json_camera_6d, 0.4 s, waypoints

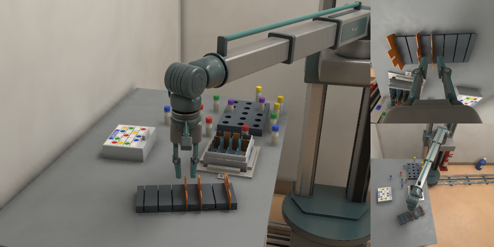R 1 112 1076, 0 91 42, -100 2 -5, 22. Base. Camera 635, 0 -91 -41
{"arm": {"position": [0.001, 0.112, 1.076], "rotation": [0.054, 0.418, -0.907, -0.999, 0.024, -0.049], "gripper": 0.022}, "base": [0.000, 0.000, 0.000]}

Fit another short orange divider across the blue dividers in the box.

{"arm": {"position": [0.001, 0.125, 1.082], "rotation": [0.055, 0.417, -0.907, -0.999, 0.024, -0.049], "gripper": 0.022}, "base": [0.000, 0.000, 0.000]}
